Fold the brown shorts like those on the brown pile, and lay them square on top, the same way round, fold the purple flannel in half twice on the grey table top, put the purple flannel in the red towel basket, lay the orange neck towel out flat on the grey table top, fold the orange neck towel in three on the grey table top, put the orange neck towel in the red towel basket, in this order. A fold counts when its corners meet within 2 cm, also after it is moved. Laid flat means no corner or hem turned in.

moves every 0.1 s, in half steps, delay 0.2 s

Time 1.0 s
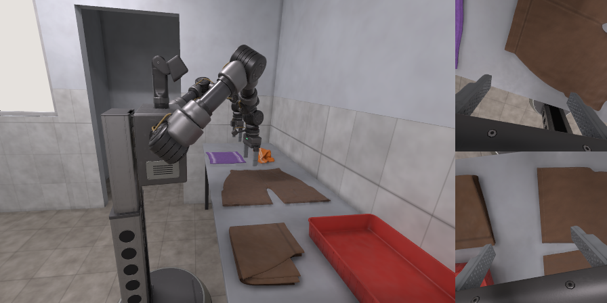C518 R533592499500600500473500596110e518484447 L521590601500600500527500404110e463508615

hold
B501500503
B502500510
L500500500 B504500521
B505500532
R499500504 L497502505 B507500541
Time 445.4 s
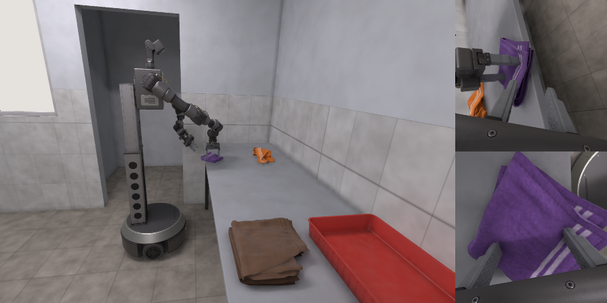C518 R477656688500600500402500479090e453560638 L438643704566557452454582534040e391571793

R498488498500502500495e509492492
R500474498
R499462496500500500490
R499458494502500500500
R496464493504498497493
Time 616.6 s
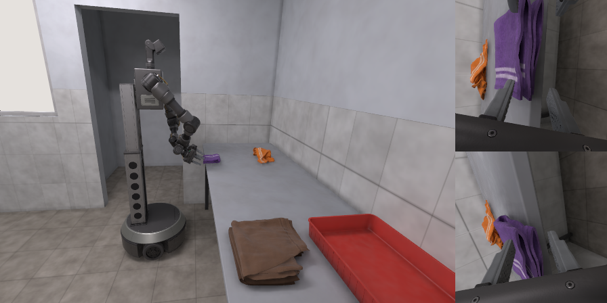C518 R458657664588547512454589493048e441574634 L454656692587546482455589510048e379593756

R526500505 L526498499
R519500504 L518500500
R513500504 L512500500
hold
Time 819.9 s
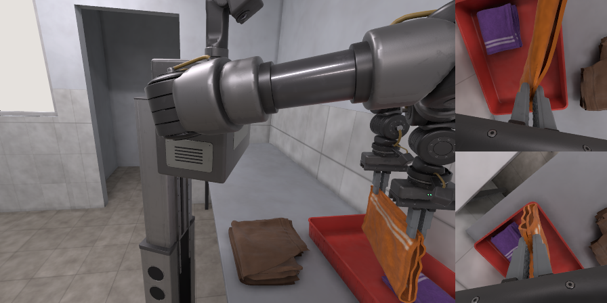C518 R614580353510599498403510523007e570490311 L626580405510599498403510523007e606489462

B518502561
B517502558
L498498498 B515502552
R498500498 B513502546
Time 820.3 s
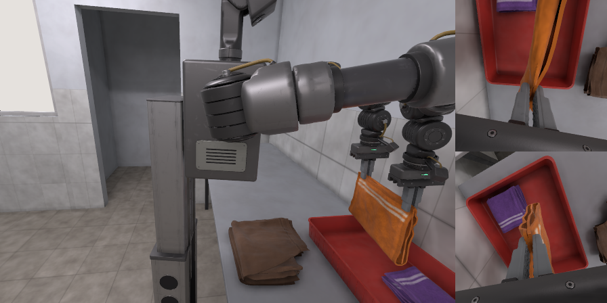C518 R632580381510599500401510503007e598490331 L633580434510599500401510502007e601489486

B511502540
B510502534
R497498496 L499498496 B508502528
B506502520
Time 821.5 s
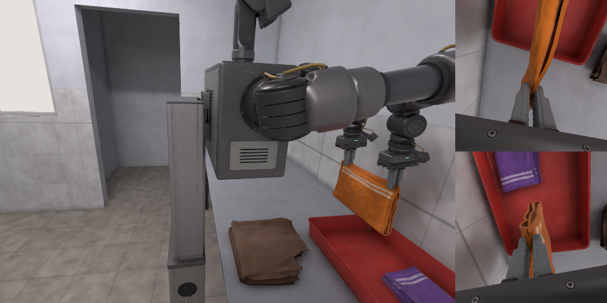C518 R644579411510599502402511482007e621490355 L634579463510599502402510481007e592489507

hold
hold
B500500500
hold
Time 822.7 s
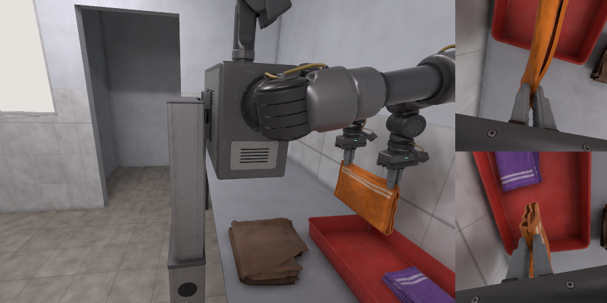C518 R644579412510599502402510481007e621490355 L634580464510599502402510481007e592489508

hold
hold
hold
hold
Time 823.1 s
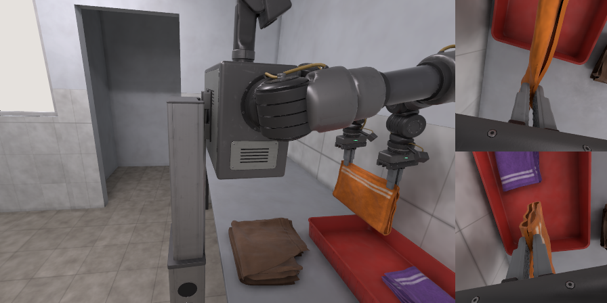C518 R644579412510599502402510481007e621490355 L634580464510599502402510481007e592489508

R504500497 L504500497
R507500493 L507500494
R514500487 L516500487
R521500482500500498500 L523500481500500498500
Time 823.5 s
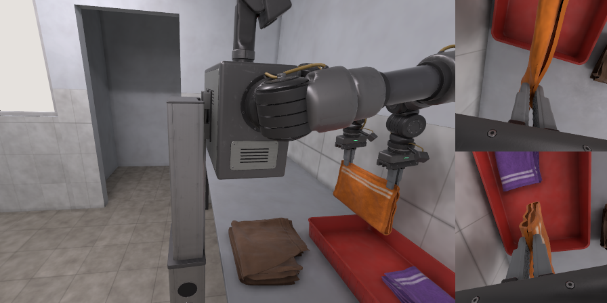C518 R644579412510599502402510481007e621490355 L634580464510599502402510481007e592490507

R528502476 L530502476502502498500
R529504474500502498500 L532502475502502498500
R531504473502502498500 L534504475
R530506476 L534504477499500496500
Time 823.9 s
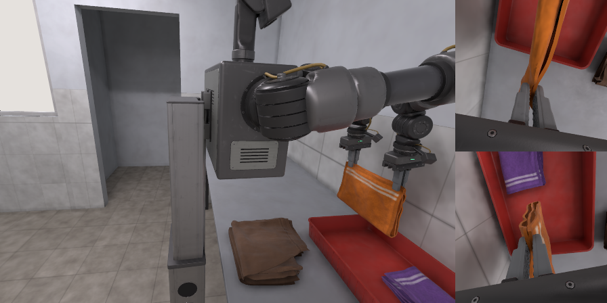C518 R648580408511599502402511482007e621490353 L638580461511599502402511482007e594490503

R531506480500500498500 L533506479499502496500
R527506482499502496500 L529506482
R528506486 L528508486502502498500
R526510487 L528508488
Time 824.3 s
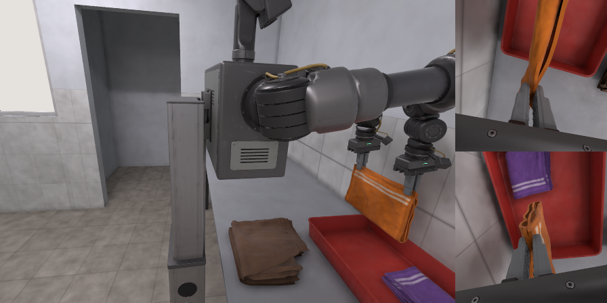C518 R654581404512599502402512483007e621492350 L645581456512599502402512483007e596492496

R526512489500500498500 L531510490501500496500
R527516491501502496500 L531514492499500496500
R527522492 L529522494499500496500
R525526495 L527526494501500496500
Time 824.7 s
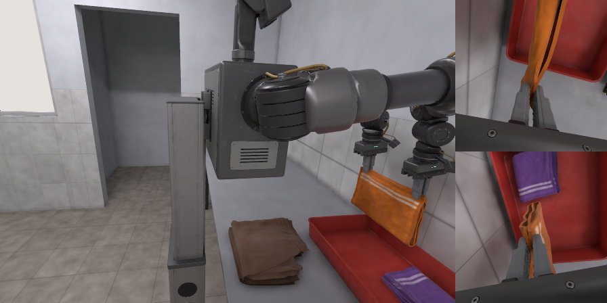C518 R659583401513599502402514484007e622493350 L650583453513599503402514484007e597494489

R524530497499500496500 L526532497501502496500
R522534498 L525532495
R518536496499500496500 L520536498499500496500
R514534499501500496500 L514534499
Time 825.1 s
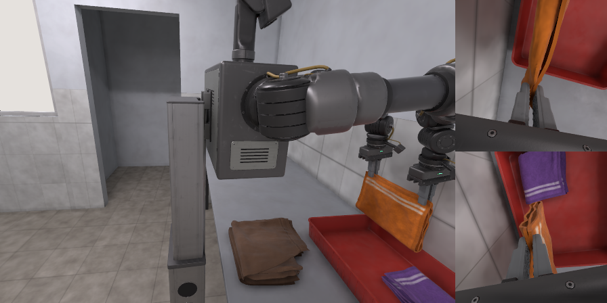C518 R664588400515599503402516485007e622497351 L656587452516599503402516485007e598499485

R509534502 L509534502
R505534505 L505534505
R504534507 L504534507
R502536508e501518514 L502538510502500498500
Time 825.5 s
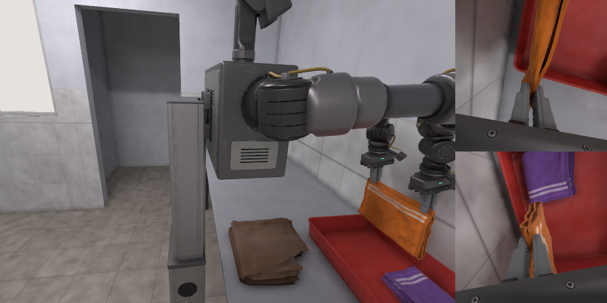C518 R667595400517598503403517485007e623502352 L659594452517599502403517485007e599505482

R502534508 L502534510
R500532508 L500532508
R499522506 L501520506
R499514504 L499514504
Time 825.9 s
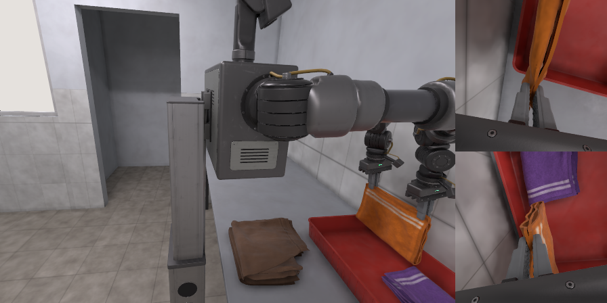C518 R668602401517598503403518485007e623506355 L660602454517598503403518485007e599510482

hold
L498502502
L500498502
hold
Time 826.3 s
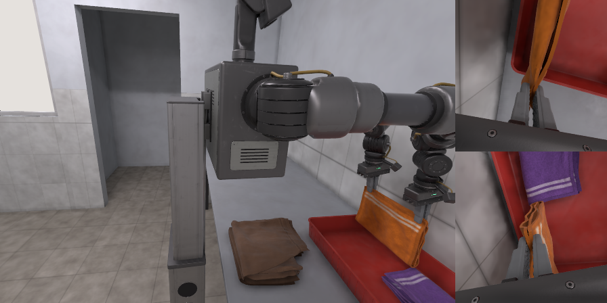C518 R668605402517598503403518485007e623509356 L660605455518598503403518485007e599512482

L500498500500500500500
hold
R500500500500500500500
hold
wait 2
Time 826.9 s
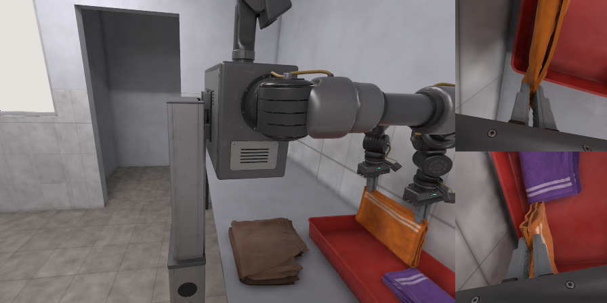C518 R668605402517598503403517486007e623509356 L660605455517598503403518486007e599512482

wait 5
R498502502 L502502502
R498506502 L504508501500500498500
R500514502500500498500 L506516501
R500520502501500496500 L506522501501500496500
R500526502501500496500 L506526501501500496500
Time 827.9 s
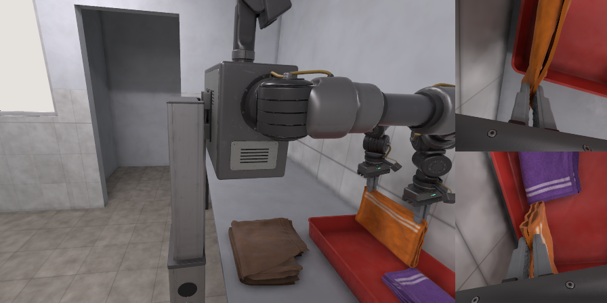C518 R667606402517598503403517486007e623509357 L660605455518598503403518485007e599513482

R500528500501500496500 L504528499501500494500
R498528500501500494500 L500528500
R494526501 L494526499501500496500e499510504
R486524501501500496500 L487524498501500496500e500506508
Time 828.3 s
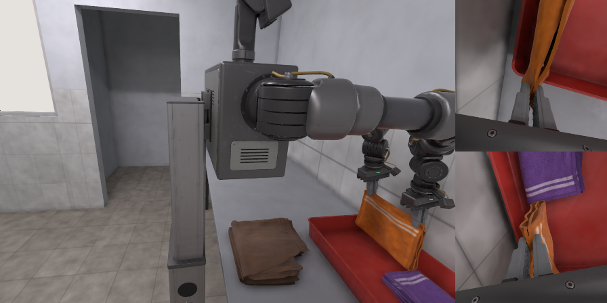C518 R668610403519598503403519486007e623513357 L661610455520598503403520486007e599516481

R479524498501500496500 L479522496501500494500
R477522497 L473522497
R475522497499500496500 L471520498499500496500
R475520499499498496500 L473520497499500496500
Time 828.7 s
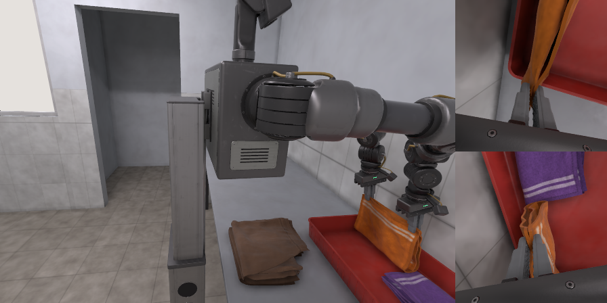C518 R666615403522597504404522486007e623516355 L659615455523597504404523486007e599518483

R475522499501500496500 L475522497
R477520497501500496500 L477522497502500498500
R477520497 L476520495502500498500
R477520497 L476520495501500496500
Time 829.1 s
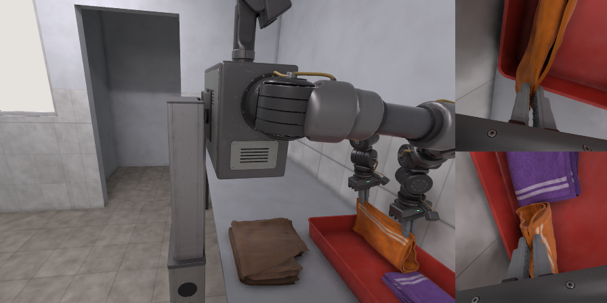C518 R661620402524597504404525486007e623519353 L654619454525597503404525486007e598520487

R475520497500500498500 L475520497
R475520497501500496500 L475520499
R477518498 L475518497500500498500
R477520497e499506496 L474518495499500496500
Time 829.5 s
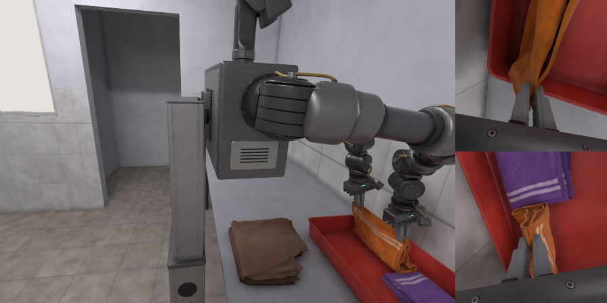C518 R656624401526597504404526486007e623521351 L649624453526596504405527486007e598522489

R477520497499500496500e500506498 L473518495501500496500
R477518497 L475518499
R479514498 L479514498e498504502
R485508499 L485510499500500498500
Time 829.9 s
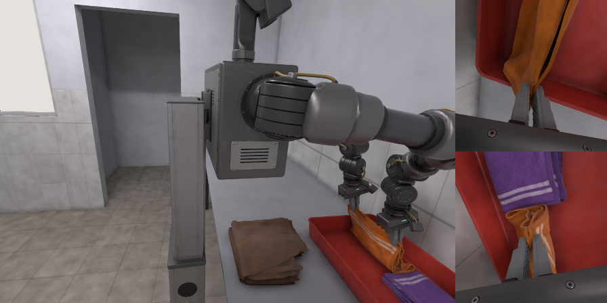C518 R652628401528596504405528486007e623523350 L645627452528596504405528486007e597525491

R491506498502500498500 L489506498
R496504499
hold
hold
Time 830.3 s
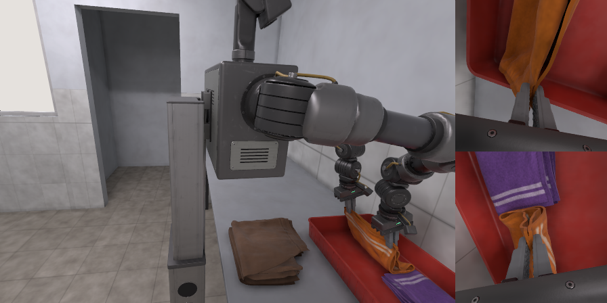C518 R649630401529596504405529486007e622525350 L641630452529596504405529486007e597526492

L500500500
hold
R500498500
hold
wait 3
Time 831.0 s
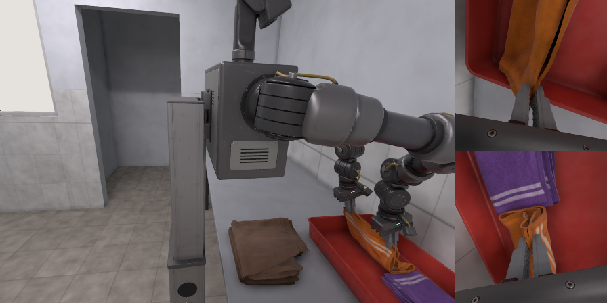C518 R649630400529596505405529486007e622525349 L641630452529596504405529486007e597526492

R498500500 L498500498
R494502499 L494502499
R489506496 L489506496
R485508495 L485508497502500498500
R481512496 L480512494
R476514495500500498500 L476514495500500498500
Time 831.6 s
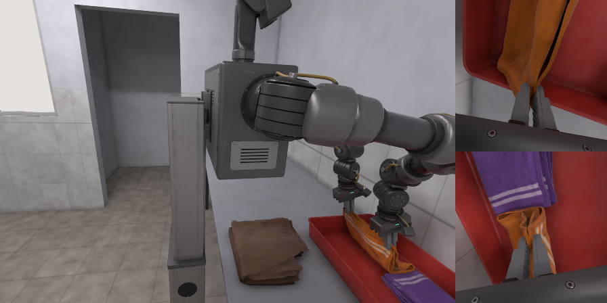C518 R647631400529596505405529486007e622525349 L640631452529596504405529486007e597526492

R474516495 L476516495
R476516495 L479516496500500498500
R479516496 L478516494
R479516496 L478516494
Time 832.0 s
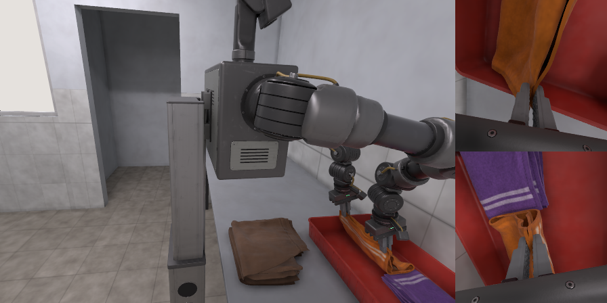C518 R643634399530595504406530486007e622528348 L636633451530595504406530486007e597528492

R479518496500500498500 L478516494
R479518496 L481518496500500498500
R479518496 L481520496e499510494
R481518498502500498500 L481520498e499510494
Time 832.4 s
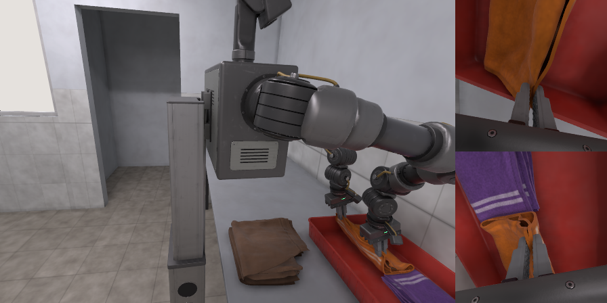C518 R639637398530595504406530486007e621530348 L631637449530595504406530486007e596531492

R481520496 L481520496502500498500
R483522495 L481520496
R483522497500500498500 L481522496
R483522497 L484522499500500498500
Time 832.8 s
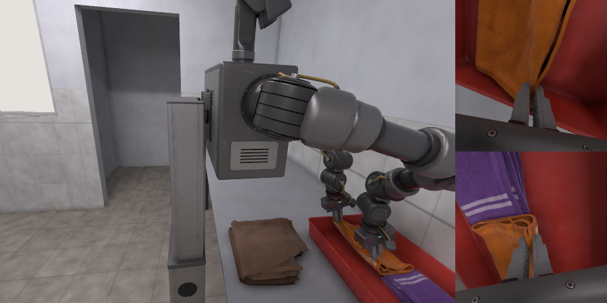C518 R635641398531595505406531486007e621534347 L628641449531595505406532486007e596533491

R484522499 L485524499
R485524499502500498500 L485524499500500498500e491528504
R487524498e490528492 L487524498e489532506
R489526496e487532488 L487524498e489534506
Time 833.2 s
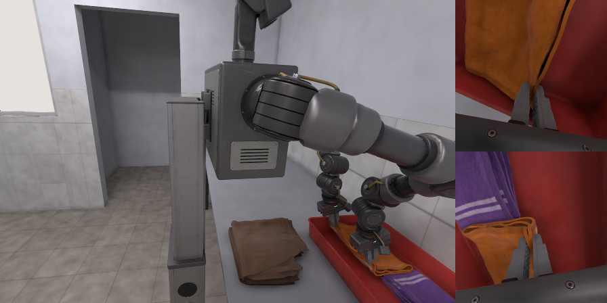C518 R632645397532595505406532486007e620537347 L625645448532595505406532486007e595537491

R491522498e491528494 L492522500e490526502
R494520499e493518497 L494520499
R496514499e496512501 L496514501
R496510499e496510501 L496510499
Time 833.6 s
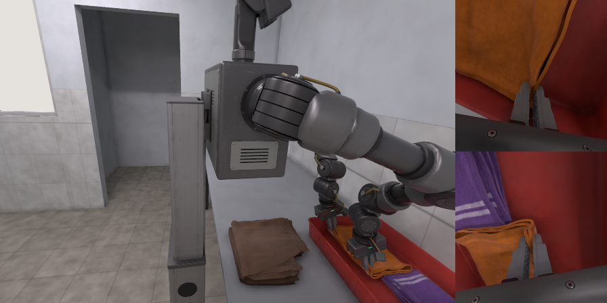C518 R630650397532595505406533487007e618543346 L623650448532595505406533486007e593543492

R498504500
hold
L500500500
hold
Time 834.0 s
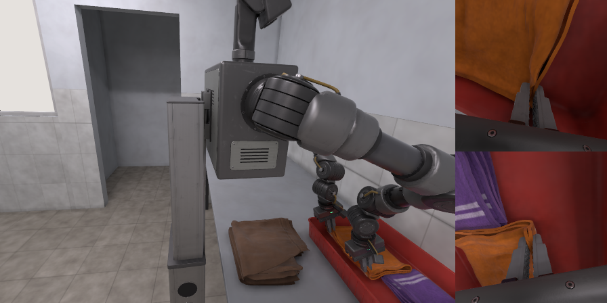C518 R630652397532595505406533487007e617545346 L622651448532595505406533486007e592544492

hold
R500498500498500500507 L500498500500500500508
R500498500498500502522 L500498500500500502522
hold
R500498500501500504527 L500498500501500504521
R500496500 L500496500
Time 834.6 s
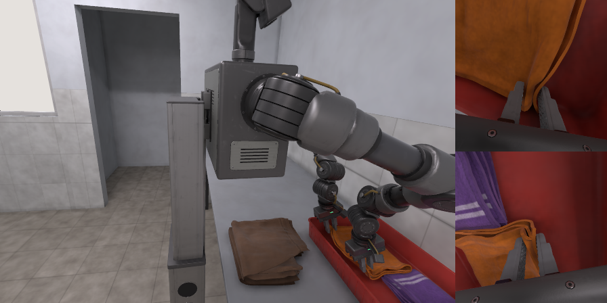C518 R630652397531595505406532486024e617544346 L622651448531595505406532486029e592544492

R500496500498500502515 L500496500498500502515
R498498498498500502500 L498498500498500502500
R498498500499500504515 L498498500499500504515
R500496500 L500496500
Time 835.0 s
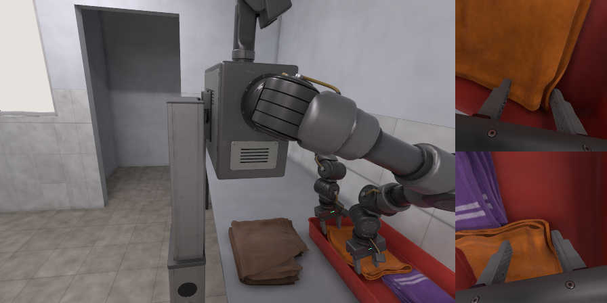C518 R630651397530595504406530486058e617544346 L622651448530595504406530486058e592544491

hold
R500498500500500502500 L500498500500500502500
hold
hold
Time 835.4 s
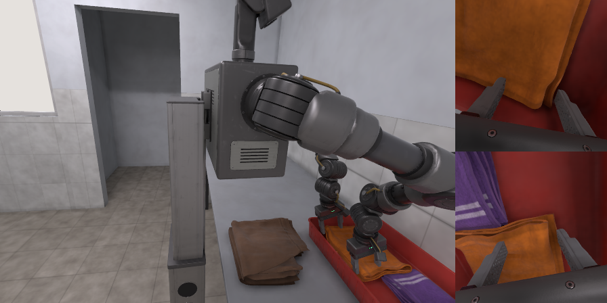C518 R630651397528596504405528486072e618543346 L622650448528596504405528486072e592543492

hold
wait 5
R500494500 L500494498
R500488500 L500488498
R500478498500500502500 L500476498502498502500
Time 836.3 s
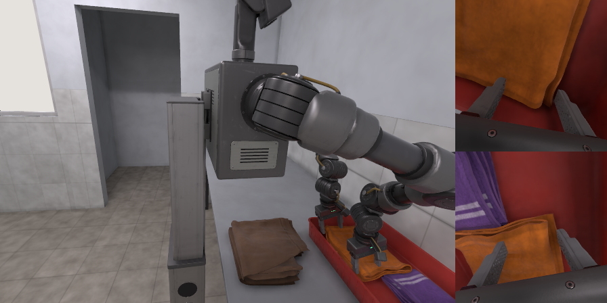C518 R630650397527596504405528486072e618543346 L622650448527596504405528486072e593543492

R500468498 L500468500505498503500
R502458498501498504500 L502460498509498506500
R503456495503498505506 L504458497514498507507
R509456494506498507500 L507456496516496507500
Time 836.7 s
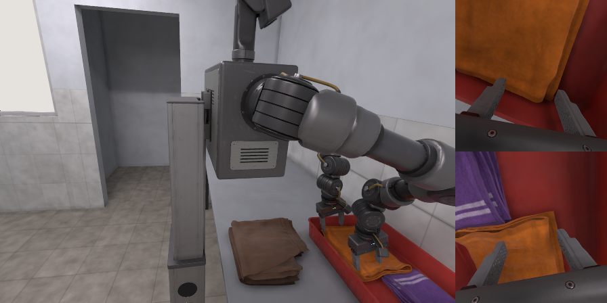C518 R630646396526596504405527486072e618541345 L622646448526596506405527486072e593541491

R515456493507498507510 L514456497518494507510
R519458492507498507500e507460472 L520458496520494508500
R525458491507498507504e505462473 L524460495520496508504
R531460490507498507500 L527462494520496508500
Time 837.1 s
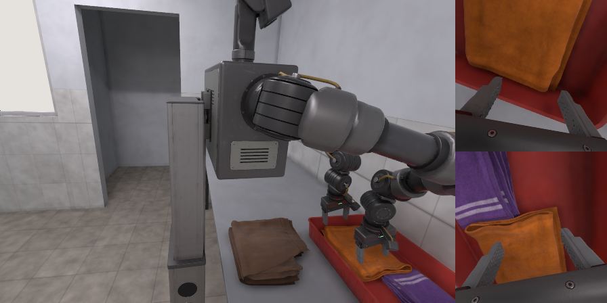C518 R632637395522597508404523486082e620534340 L624637447521596517404523486082e596535484

R534462489507498507500 L532466496518496509500
R534466489507498507500 L533468493518496509500
R532470487507500505504 L531474494516496507504
R525480491505500503500 L524482495511498504500
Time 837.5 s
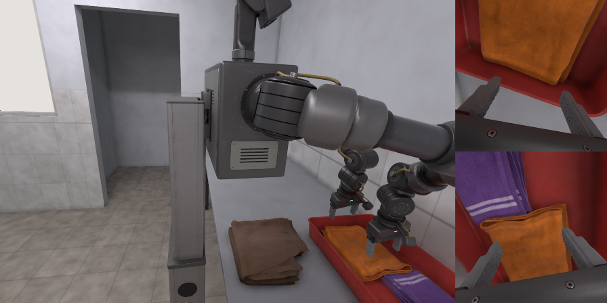C518 R638629393518598513403519485086e620528334 L630630446515594530403519486086e597531471

R517486494502500502500 L516488497507498503500
R508494498
hold
hold
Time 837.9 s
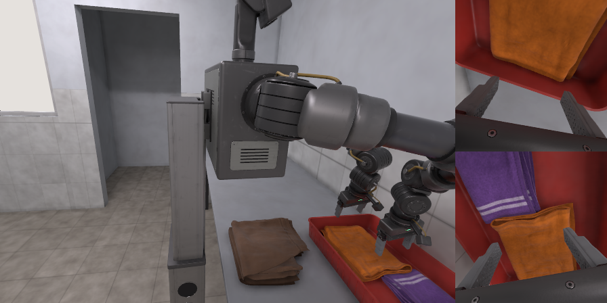C518 R642626392515597516403518486090e620525330 L634627445511593536403517485090e595531461

hold
hold
R496504503 L498502500
R493508506498500502491 L496506499496500499491
R487514509496500503500 L490514500492502500500
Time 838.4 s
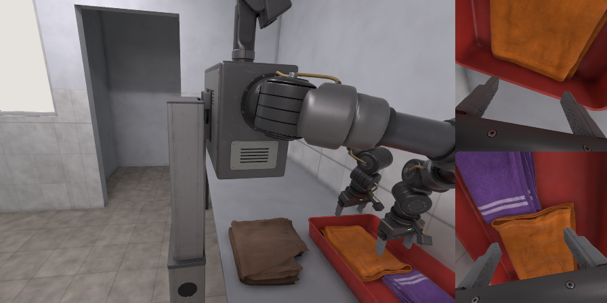C518 R642626392515597516403518486090e620524330 L634627445511593536403517485090e595531460

R482520512494500501482 L484518499490502500483
R476526515494500501500 L480524500488502502500
R475530515494500501492 L477528498486502501489
R474534513494502501500 L477532498484502501500
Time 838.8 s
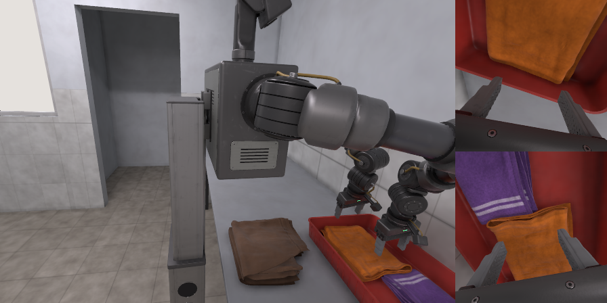C518 R640628393514598514402516485072e620526333 L632629445511594532402517486075e596531464

R476536513493502504491 L477532498484502501492e501510547
R476536513493502504500 L477534498484502501500
R476536513493500504493e499520537 L479534498484502501492
R477536509494500501500e499518535 L479536498484502501500
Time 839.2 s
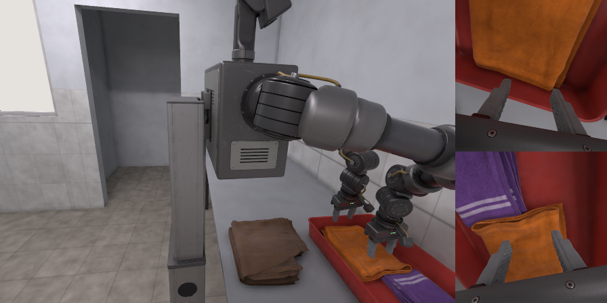C518 R635635396513599510402514486055e620531338 L628635444511597523402515485056e596534472

R479536508494500501495e497524533 L481536498484502501495
R479540506494502501500 L481538498484502501500
R481538508494502501500 L481538498486502501500
R483536506496500501500 L484536499488502500500
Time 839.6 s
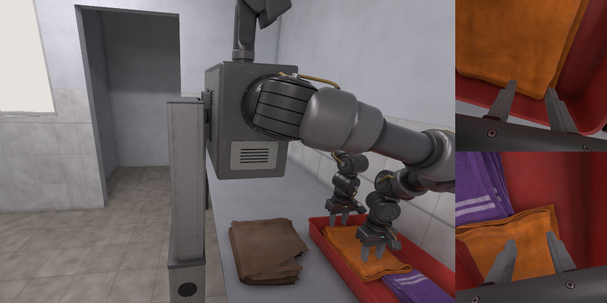C518 R631642398511599506402512485043e620535345 L624642444511599513402513485043e595538480

R485532505496500501495 L485532499490502500495
R490524502 L492522502
R494514501 L494516499496500499500
R498506500
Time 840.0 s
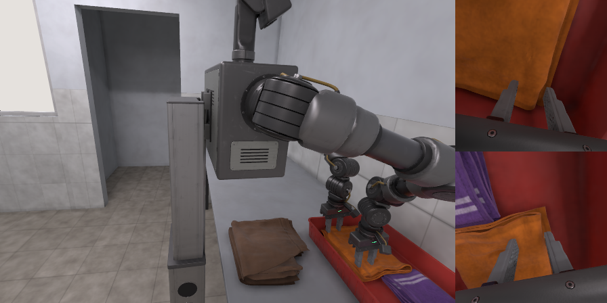C518 R628649399511599502402511485038e619541349 L621649444510599504402511485038e593543486

L498502500498500500500
hold
hold
L500500500
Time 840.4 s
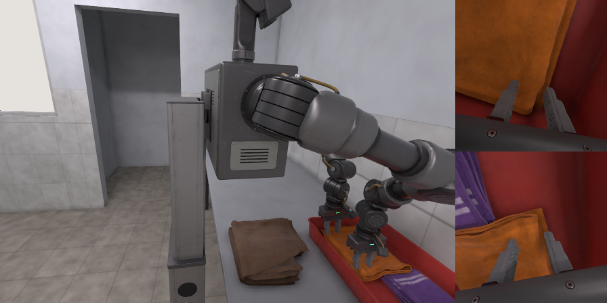C518 R627651399511599502402511486038e618543350 L620651444511599502402511485038e593544487

R500500500 L500502500
R500504500 L500504498
R500508500 L500506498
R500510500 L500510500
